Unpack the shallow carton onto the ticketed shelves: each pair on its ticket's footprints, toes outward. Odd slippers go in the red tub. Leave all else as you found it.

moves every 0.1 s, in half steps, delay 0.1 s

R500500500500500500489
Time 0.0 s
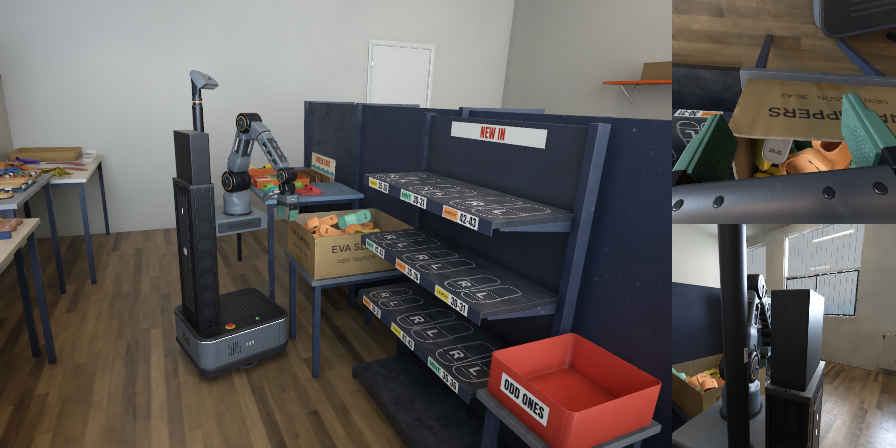C516 R445630739500600501439499579094e396525780

R508500502488496496500
R518502505472492491500
R535500515461486479500
R555494526457478466500
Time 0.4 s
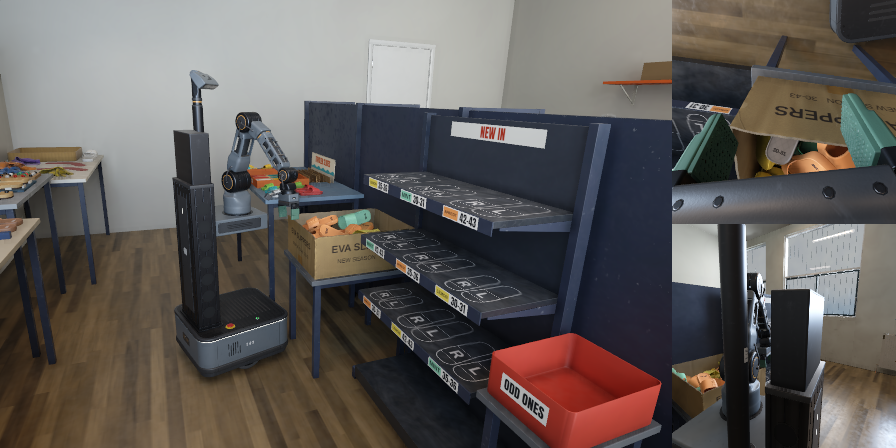C516 R448631740505599487436513576089e396525782

R570488544464470455500
R582486569480460445500
R579484573492460448500
R552488552501472466500
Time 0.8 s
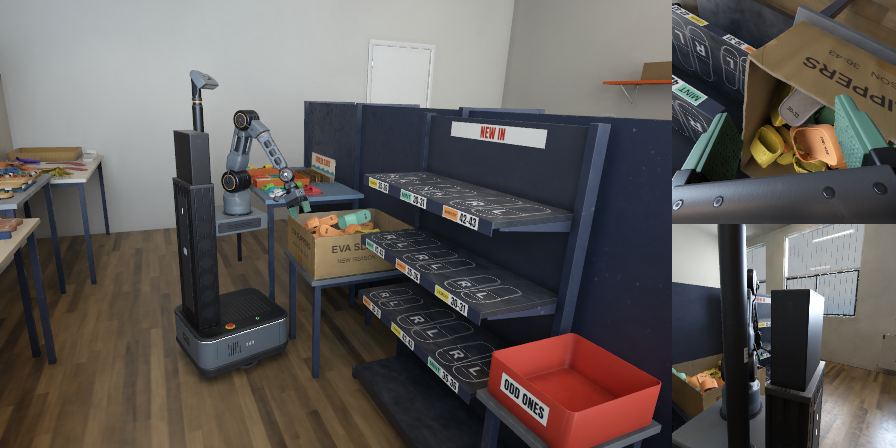C516 R464628751543586473432551553083e392523789

R525496533505482482500
R515500525508486490500e504498500
R515500523508488492500e494508502
R513498526506488492500
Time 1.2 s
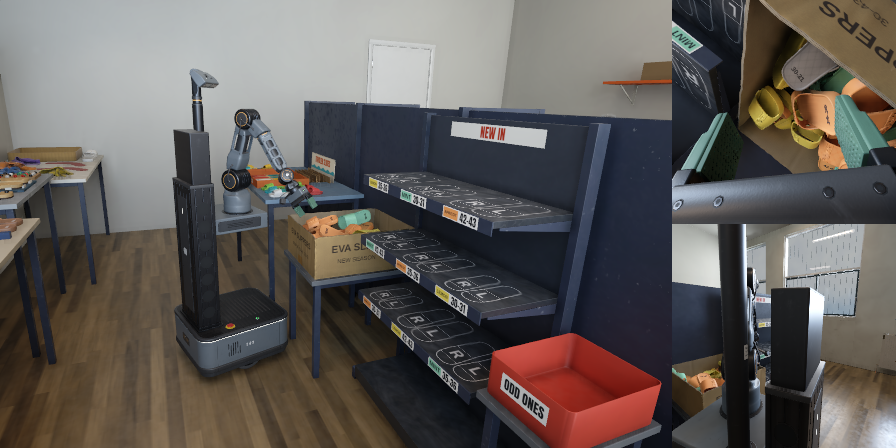C516 R470628758557580482433558546083e393521790

R515492523506488492500
R515496521506488492500
R519496531508484488500
R530494559517468483500
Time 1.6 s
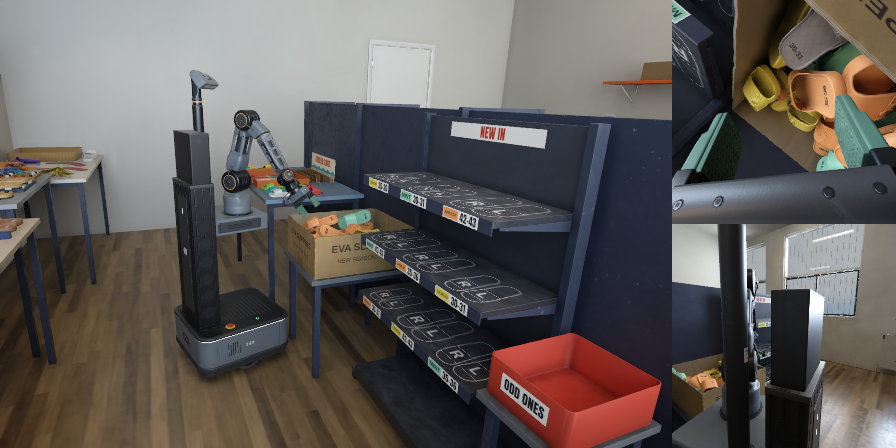C516 R473626764564576491433561542083e392522790

R537492587527454483500
R532492599534446487500
R522492599536442495500
R507496594536438503500
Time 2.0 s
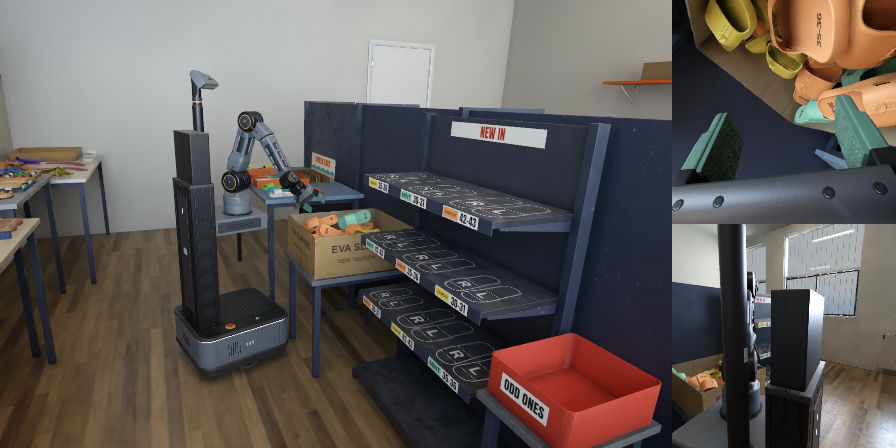C516 R480624782568567529427561531083e397524788

R495502588534436511500
R485514581533436519500
R474528571529436523500
R466552557523440523500
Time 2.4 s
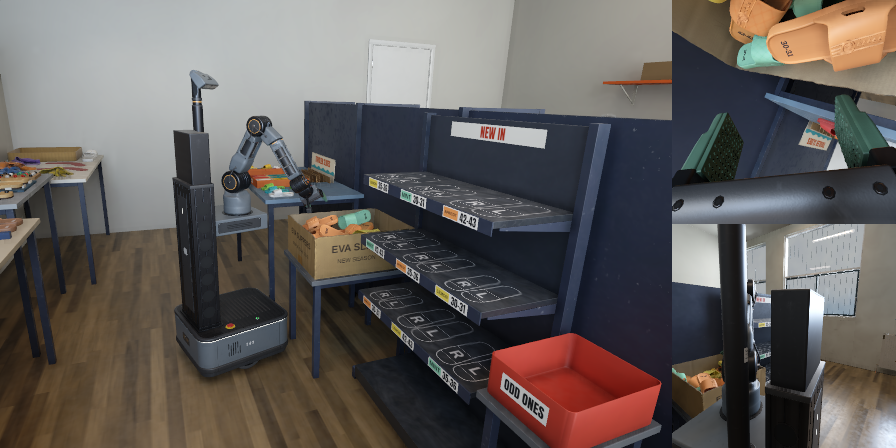C516 R478626800538559571412548507083e408529785

R463572541517452521500
R471582523510470514500
R480580511504486506500
R488568504
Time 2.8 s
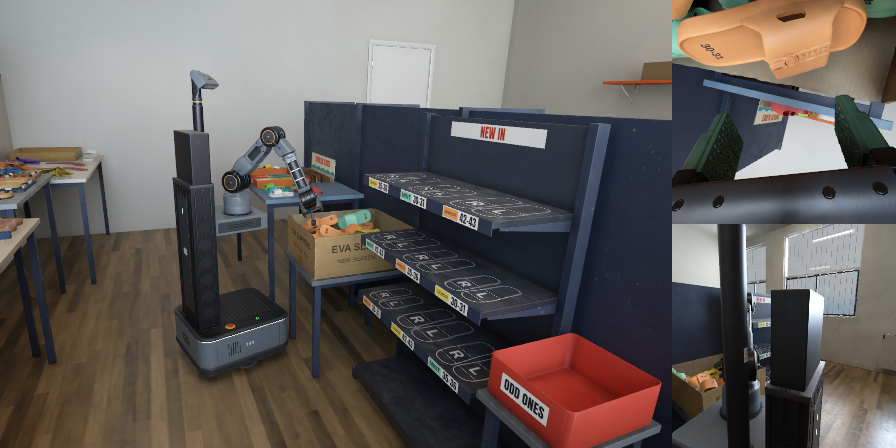C516 R471641808507554584408537485083e425540781

R492550502
R496524500
hold
R500500500
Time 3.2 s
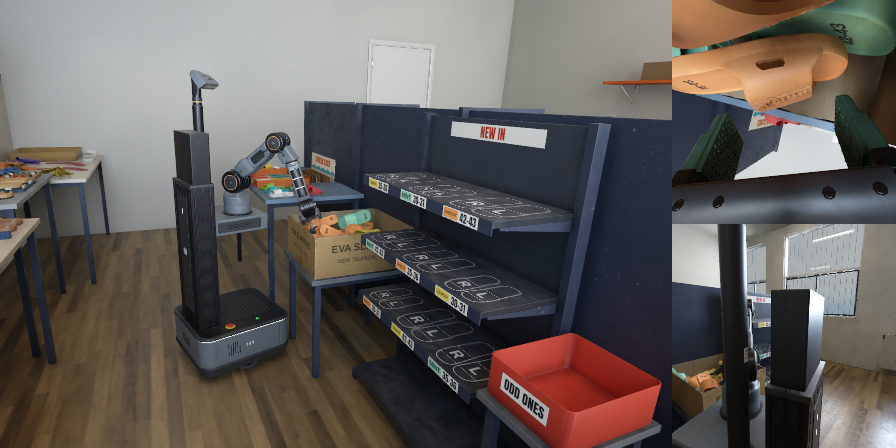C516 R470650809507554584408537484083e431547779

hold
R500502506502500500500
R501506524504500502500
R501512540504500502500
R499516542502498502500
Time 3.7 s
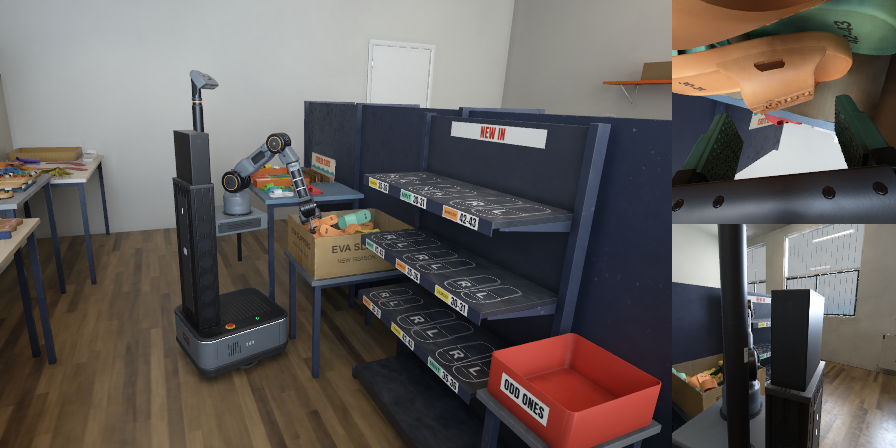C516 R470651812506552585408536485083e432548780

R501516536
R503516530
R501514524502500500500
R500508514
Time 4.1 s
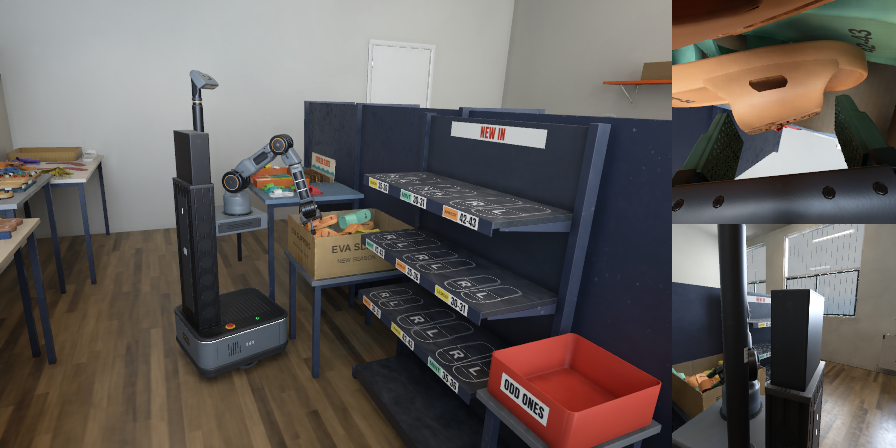C516 R470654819506553585408536484083e435550784

hold
hold
R500500500502498500460
R500500500502498500460
R500500500504498500460
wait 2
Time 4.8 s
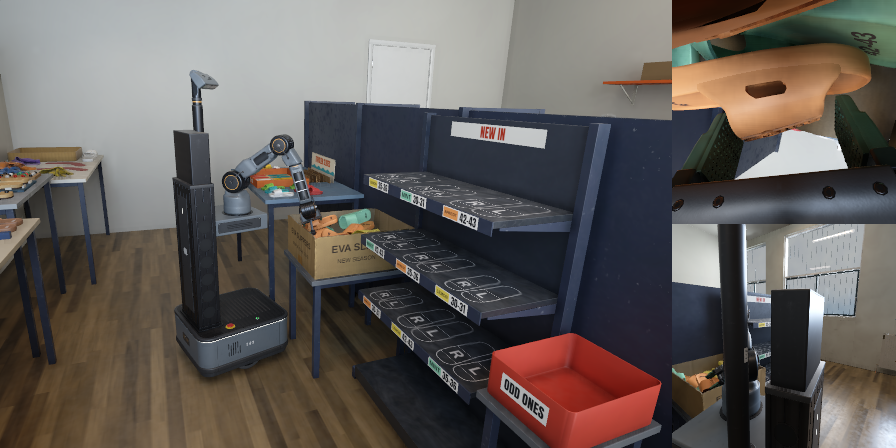C516 R470654820506552585408536485080e435550784

R502500502502500500460
R502500502502500500460
R502500500502498500490
R502494500502498500490
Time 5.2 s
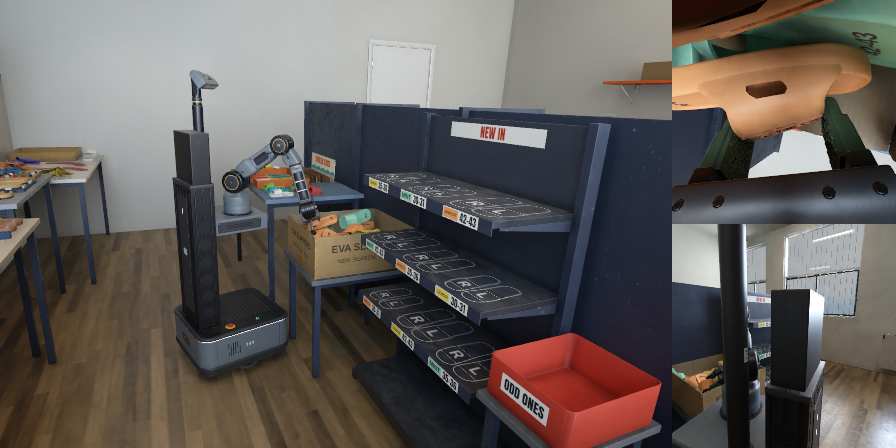C516 R470654820506552585408536485061e435550784

R504474500502498500490
R506452500
R508436498
R508438498
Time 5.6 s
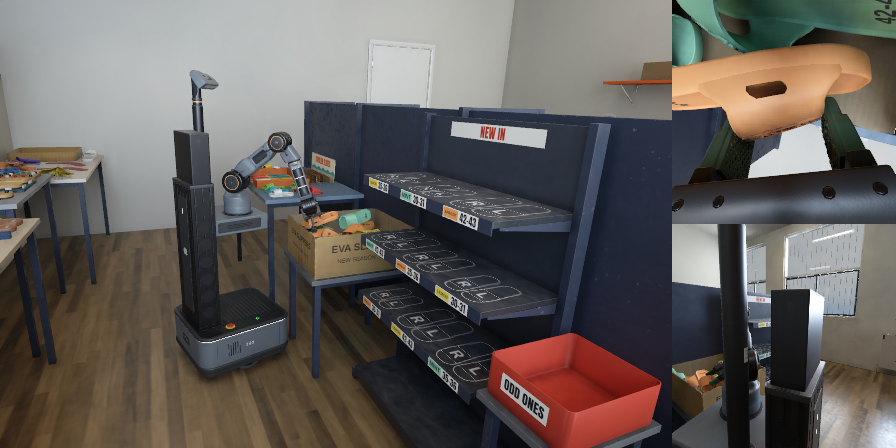C516 R471648820505552586408536484061e433547785

R504462500
hold
hold
hold
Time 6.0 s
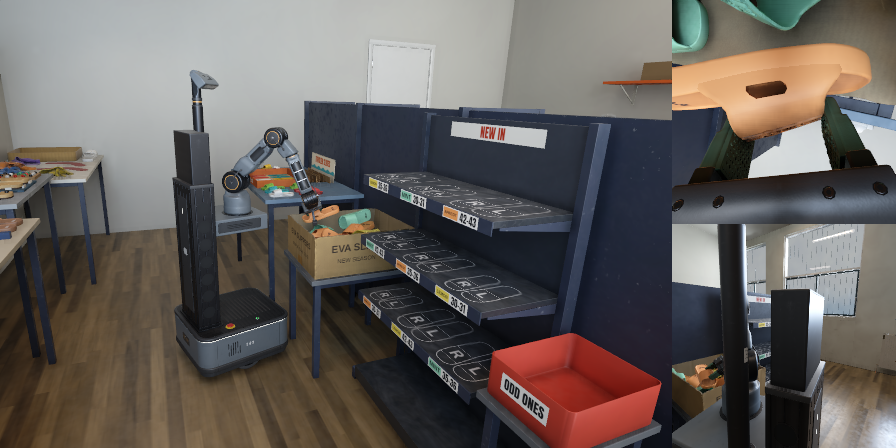C516 R472641820505551586408536484061e428542786

R504472498
R508442502500498498500
R513418520502486490500
R515406541505474482500
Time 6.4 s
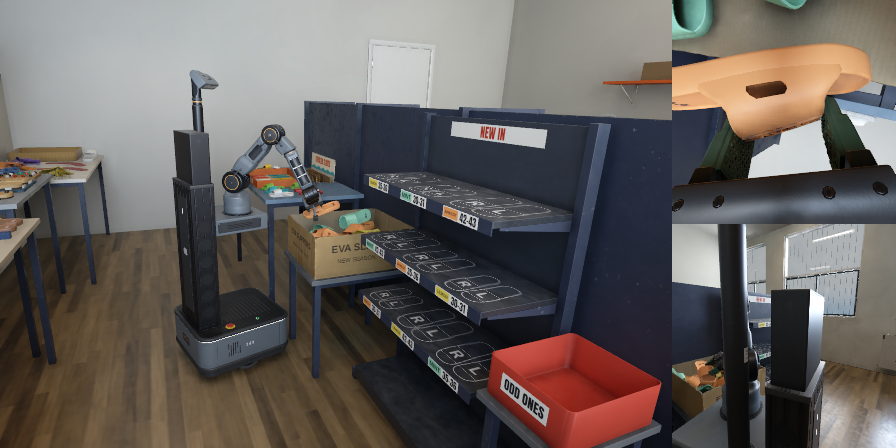C516 R473633820504551586409537483061e424539787

R514398560509462474500
R508396570509454470500
R505402576509452466500
R499406580509450464500
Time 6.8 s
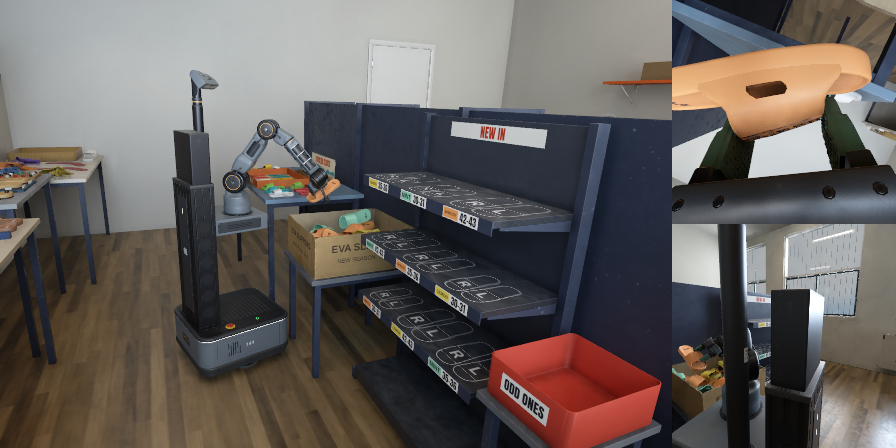C516 R475611833489548587427555460061e418533794

R495410582509450464500
R491414584509450464500
R489416586511452464500
R487418589511454464500
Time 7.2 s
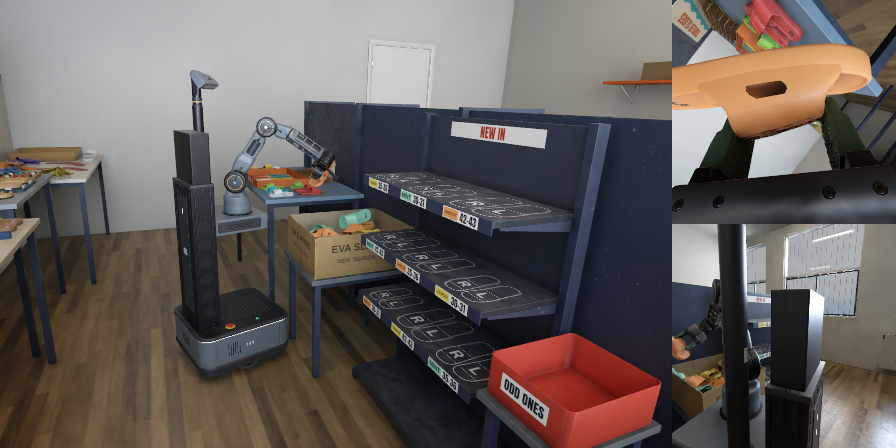C516 R474592851469548582464574443061e414531801

R483418589513454464500
R479420587515456463500
R475420585517458463500
R473422585517460463500
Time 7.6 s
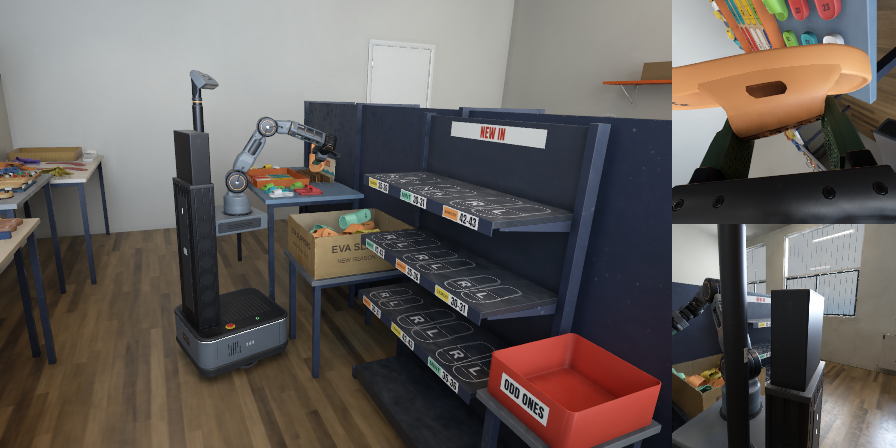C516 R470575870457552574506583445061e413531809

R471426577517464465500
R472434567515468469500
R476446551513476476500
R479462539509482484500
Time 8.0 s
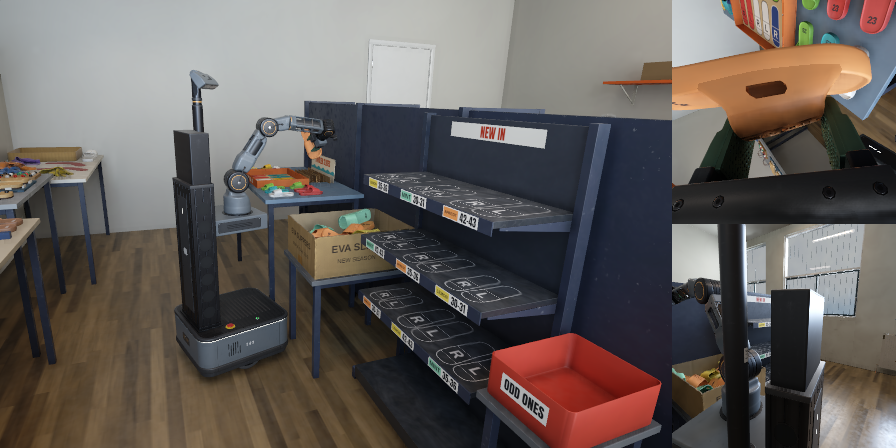C516 R464559886451555567540583461061e412532815

R489478520506490492500
hold
hold
R500500498
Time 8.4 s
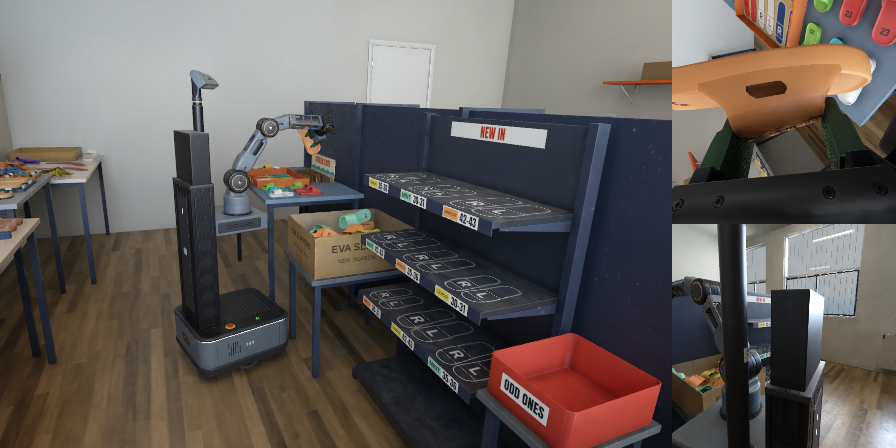C516 R462555890450556566547582466061e412532818

hold
B499500504
B498500512
B497500522
R498500502 B497500531
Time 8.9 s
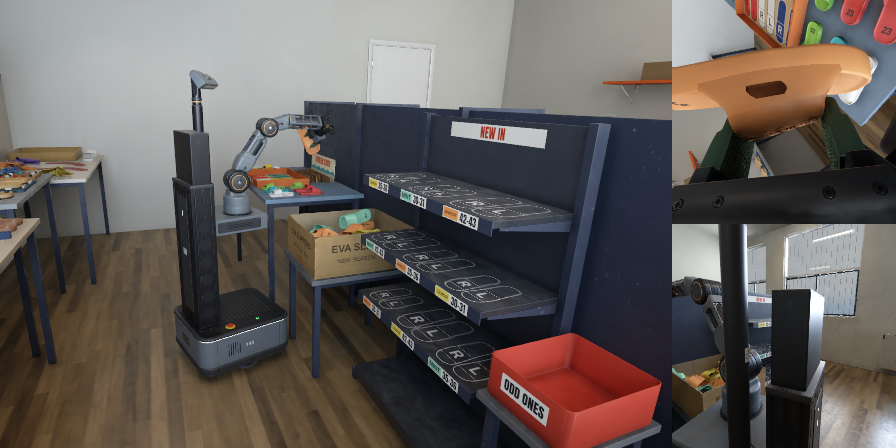C516 R460556891449556566547582467061e411532818

B496500538
B494500545
B493500552
R498498500 B492500559
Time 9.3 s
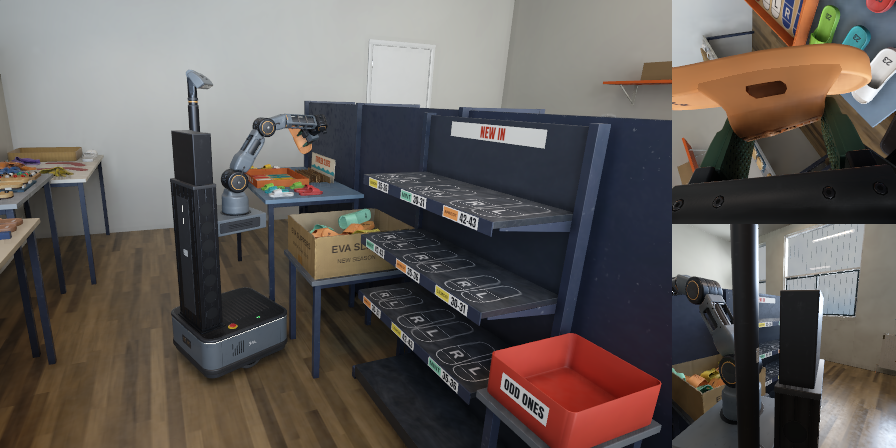C516 R447556900442556560550582472061e407532822

B491499565
R498500500 B491499570
B490499574
B490499578
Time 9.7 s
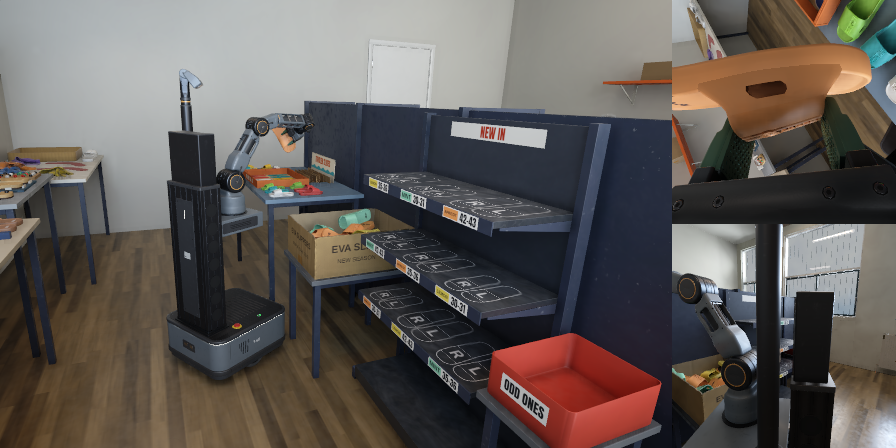C516 R421555911432556548555582482061e397532827

R498498499502500501500 B489499581
B489499583
B489499583
B490499583
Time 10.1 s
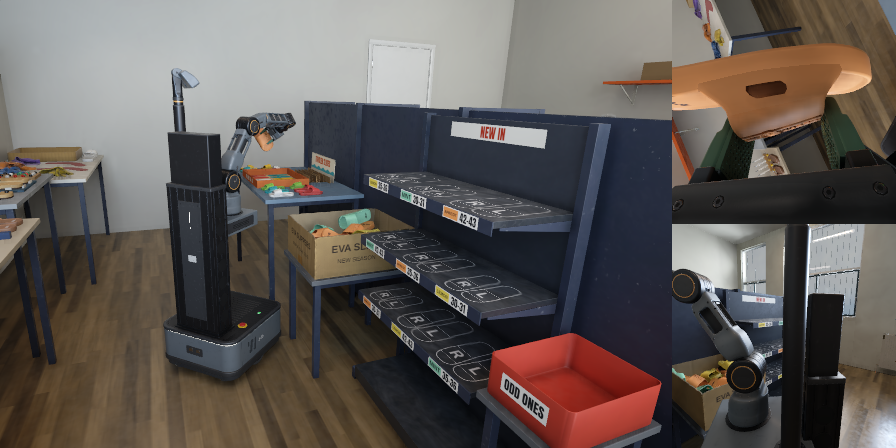C516 R387556919422555530557582496061e383532831

B490499582
B489499580
B489499577
B490499573
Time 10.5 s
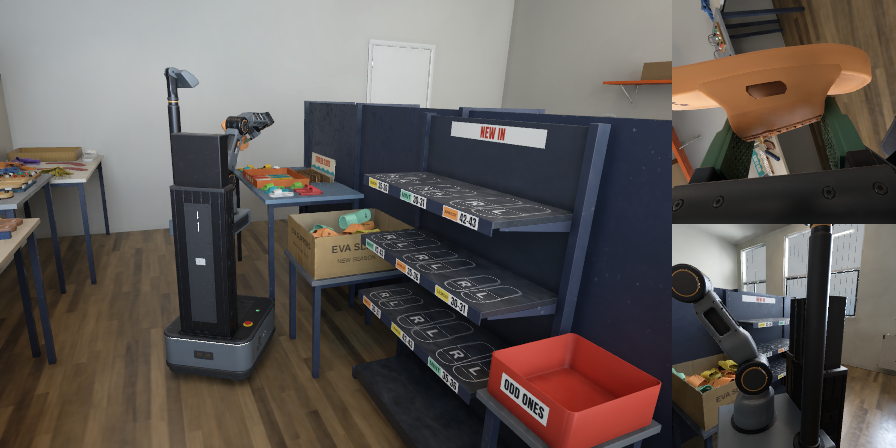C516 R351556918417555510556582510061e369532831

R501500501 B491499569
B492499563
B493499557
R503500501 B494499551
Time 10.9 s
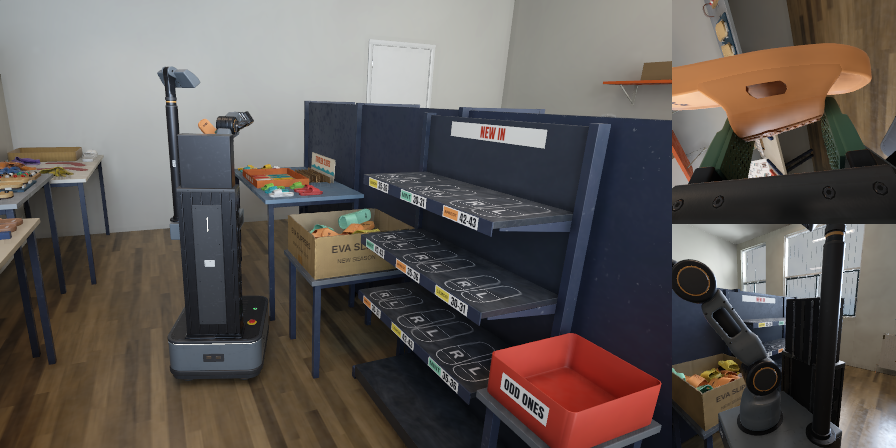C516 R321556909417555493553582522061e357532829

B494499544
B495499536
B496499528
B498499520
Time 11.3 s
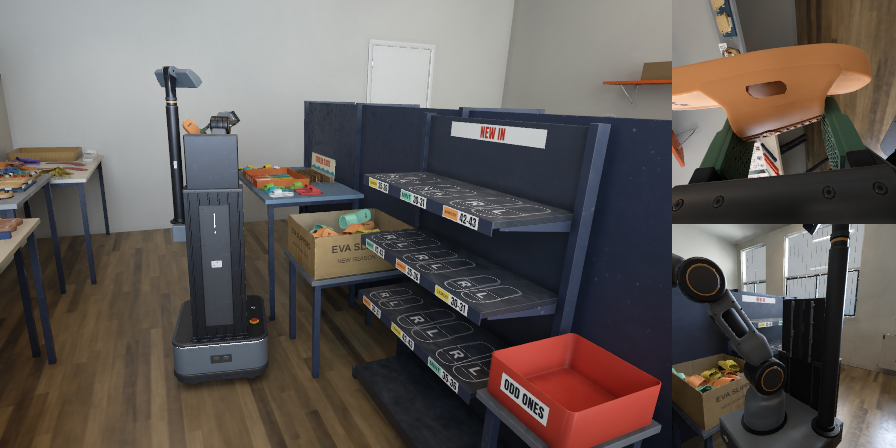C516 R304556901419555482549582529061e350532826

R503500501 B499500511
B499500504
B496500500
B491500498
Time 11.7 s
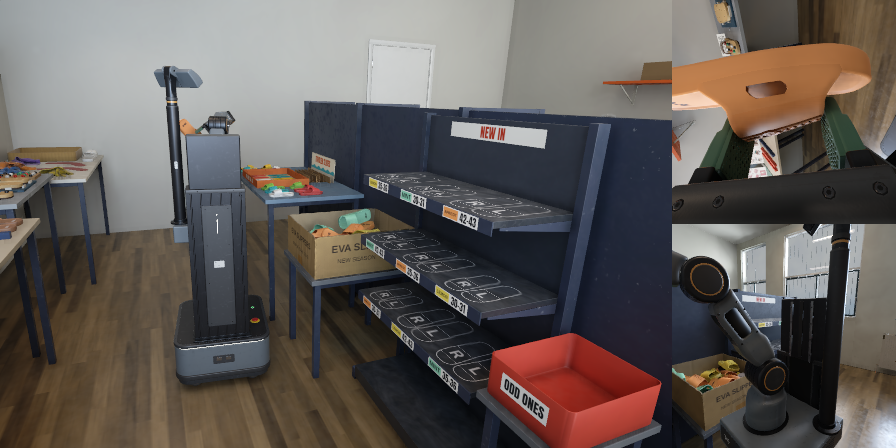C516 R299556898420555478548582531061e348532825

B485500496
B480500494
B474500492
B469500491
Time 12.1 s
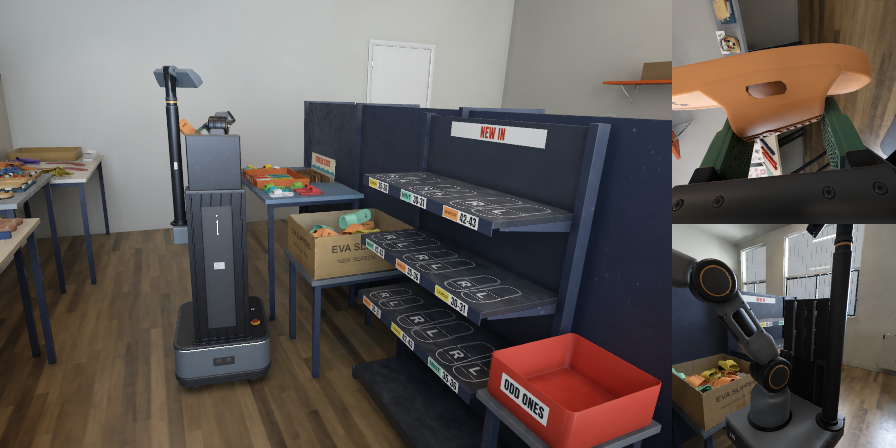C516 R301556893419555479548582531061e350532819

B464500490
B460500489
B455500488
B451501487
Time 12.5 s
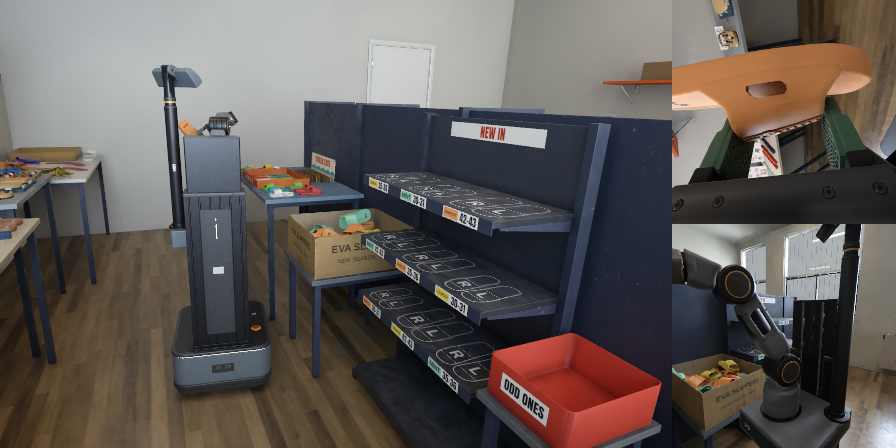C516 R308556879419555480549582530061e355532805

B447501487
B443501487
B439501488
B436501486
